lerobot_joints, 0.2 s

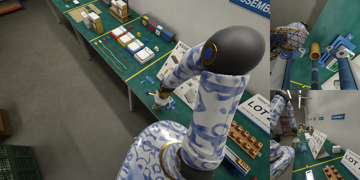R joints -26 30 7 137 -15 14 70, 318 167 60, 0 0 -100, 92 -40 0, 40, tips 0 -28 146, 24 14 146, -24 14 146. Torso joints 582. Base. Camera -2 180 787, 42 21 -88, 44 -90 0
{"j1.pos": -26.2, "j2.pos": 29.7, "j3.pos": 7.3, "j4.pos": 137.0, "j5.pos": -14.9, "j6.pos": 14.1, "j7.pos": 70.5, "grip.pos": 28, "thumb_x.pos": 0.0, "thumb_y.pos": -28.3, "thumb_z.pos": 146.4, "index_x.pos": 24.1, "index_y.pos": 13.8, "index_z.pos": 146.2, "middle_x.pos": -24.3, "middle_y.pos": 14.0, "middle_z.pos": 146.5, "t1.pos": 581.8, "forward.pos": 0.0, "left.pos": 0.0, "turn_left.pos": 0.0}

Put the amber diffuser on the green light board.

{"j1.pos": -26.5, "j2.pos": 30.1, "j3.pos": 6.9, "j4.pos": 137.0, "j5.pos": -15.1, "j6.pos": 13.6, "j7.pos": 70.6, "grip.pos": 28, "thumb_x.pos": 0.0, "thumb_y.pos": -28.7, "thumb_z.pos": 146.3, "index_x.pos": 24.1, "index_y.pos": 13.9, "index_z.pos": 146.1, "middle_x.pos": -24.0, "middle_y.pos": 14.4, "middle_z.pos": 146.4, "t1.pos": 581.9, "forward.pos": 0.2, "left.pos": -0.1, "turn_left.pos": 0.0}
